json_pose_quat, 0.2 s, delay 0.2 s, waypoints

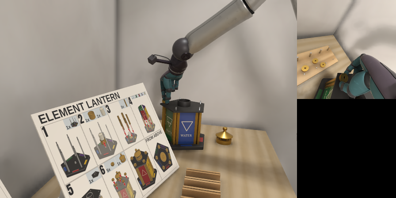R 584 -237 965, 0 0 -100, 45 -89 0, 10, tips 16 29 124, 15 64 126, 7 45 70, -10 42 62, -22 41 56. Base. Camera 432 821 1255, 20 -94 -26, -98 -21 3
{"arm": {"position": [0.584, -0.237, 0.965], "rotation": [0.002, -0.973, -0.231, -0.001], "gripper": 0.010, "thumb": [0.016, 0.029, 0.124], "index": [0.015, 0.064, 0.126], "middle": [0.007, 0.045, 0.070], "ring": [-0.010, 0.042, 0.062], "little": [-0.022, 0.041, 0.056]}, "base": [0.000, 0.000, 0.000]}

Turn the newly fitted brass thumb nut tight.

{"arm": {"position": [0.584, -0.236, 0.966], "gripper": 0.014, "thumb": [0.008, 0.027, 0.124], "index": [0.023, 0.067, 0.125], "middle": [0.007, 0.045, 0.069], "little": [-0.021, 0.041, 0.055]}}
